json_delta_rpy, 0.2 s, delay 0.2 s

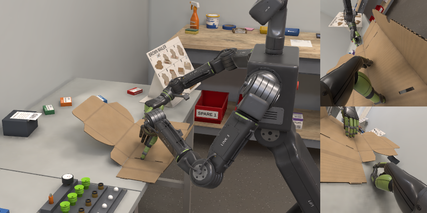R 556 -265 836, 22 33 -92, 51 77 39, 0, tips 33 78 94, 29 110 122, 5 40 64, -10 38 59, -22 37 54. L 474 64 863, 36 2 -93, -10 99 -2, 96, tips 16 12 122, 21 -108 123, 4 -107 125, -12 -107 122, -28 -105 102. Base. Camera -28 1659 1704, 25 -90 -36, -96 -27 1

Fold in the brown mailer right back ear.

{"right": {"position": {"x": -2.5, "y": 10.1, "z": 2.3}, "rotation": {"roll": 0.0, "pitch": 0.1, "yaw": -0.2}}, "left": {"grip": 0.93}}
